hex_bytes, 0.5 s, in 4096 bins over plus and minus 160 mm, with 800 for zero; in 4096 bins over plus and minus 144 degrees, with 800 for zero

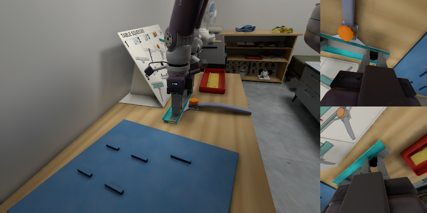R 99 283 633, 1 100 -1, 79 0 62, 23. L 46 282 492, -1 100 0, -25 0 -97, 23. Base. Camera 314, -2 48 87, 100 4 0

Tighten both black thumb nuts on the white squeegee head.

80480880080080080089A8027F7802800800800875800800800
